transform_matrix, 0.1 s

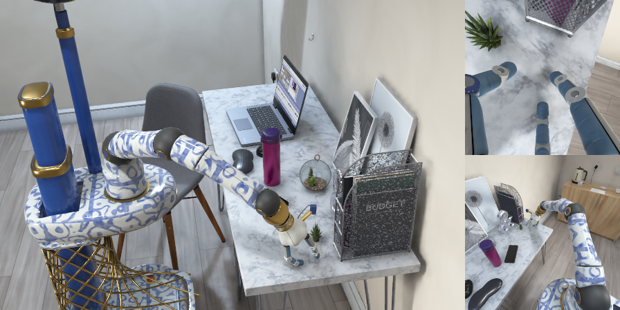R 612 -409 35, 51 7 -86, -14 -98 -17, 53, tips 0 -45 147, 13 13 155, -35 21 147. Camera 267 -1671 1180, 9 85 -52, 99 -14 -6
matrix: 0.847 -0.141 0.512 0.612 -0.206 -0.976 0.072 -0.409 0.490 -0.166 -0.856 0.035; gripper: 0.053; thumb: 0.000 -0.045 0.147; index: 0.013 0.013 0.155; middle: -0.035 0.021 0.147

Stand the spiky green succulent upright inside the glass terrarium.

matrix: 0.847 -0.140 0.512 0.612 -0.205 -0.976 0.072 -0.408 0.490 -0.166 -0.856 0.036; thumb: 0.000 -0.044 0.147; middle: -0.035 0.020 0.147
